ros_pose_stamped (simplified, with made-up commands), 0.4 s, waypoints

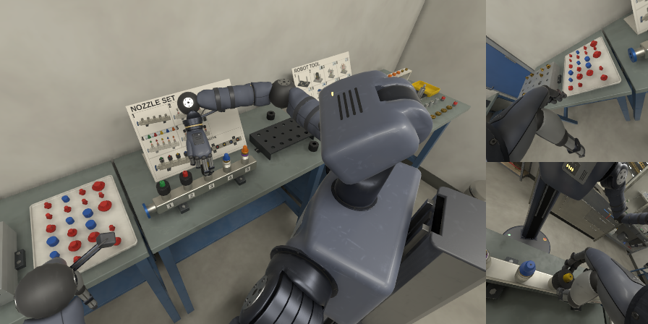R 507 -92 123, 0 -1 -100, -80 60 0, 34, tips 15 22 124, 24 70 125, 6 70 125, -10 40 63, -21 39 56. L 471 389 168, 0 0 -100, -100 0 0, 96, tips 15 12 123, 21 -106 124, 4 -106 125, -13 -107 122, -28 -104 102. Base. Camera 56 359 761, 40 -60 -70, -83 -56 1
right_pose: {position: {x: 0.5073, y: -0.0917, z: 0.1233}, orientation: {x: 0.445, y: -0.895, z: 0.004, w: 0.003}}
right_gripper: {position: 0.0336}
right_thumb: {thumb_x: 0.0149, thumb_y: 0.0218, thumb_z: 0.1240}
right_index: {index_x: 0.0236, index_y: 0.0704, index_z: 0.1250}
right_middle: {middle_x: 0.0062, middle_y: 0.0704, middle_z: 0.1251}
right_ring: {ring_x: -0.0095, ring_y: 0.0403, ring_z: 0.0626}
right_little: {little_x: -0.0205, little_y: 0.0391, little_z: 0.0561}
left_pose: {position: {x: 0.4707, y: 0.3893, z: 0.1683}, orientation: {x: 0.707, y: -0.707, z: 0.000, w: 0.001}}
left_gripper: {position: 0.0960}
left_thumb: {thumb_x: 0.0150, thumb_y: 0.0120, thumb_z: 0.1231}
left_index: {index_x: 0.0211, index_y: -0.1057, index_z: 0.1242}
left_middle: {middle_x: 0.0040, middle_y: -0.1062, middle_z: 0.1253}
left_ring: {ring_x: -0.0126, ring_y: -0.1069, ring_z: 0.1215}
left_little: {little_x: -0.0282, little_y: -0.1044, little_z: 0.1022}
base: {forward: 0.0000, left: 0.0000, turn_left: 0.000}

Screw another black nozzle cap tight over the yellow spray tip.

right_pose: {position: {x: 0.5073, y: -0.0917, z: 0.1233}, orientation: {x: 0.023, y: -1.000, z: 0.003, w: -0.001}}
right_gripper: {position: 0.0190}
right_thumb: {thumb_x: 0.0170, thumb_y: 0.0416, thumb_z: 0.1195}
right_index: {index_x: 0.0224, index_y: 0.0615, index_z: 0.1231}
right_middle: {middle_x: 0.0060, middle_y: 0.0596, middle_z: 0.1212}
right_ring: {ring_x: -0.0095, ring_y: 0.0403, ring_z: 0.0585}
right_little: {little_x: -0.0206, little_y: 0.0397, little_z: 0.0528}
left_pose: {position: {x: 0.4707, y: 0.3895, z: 0.1675}, orientation: {x: 0.707, y: -0.707, z: 0.000, w: 0.000}}
base: {forward: 0.0000, left: 0.0001, turn_left: -0.001}
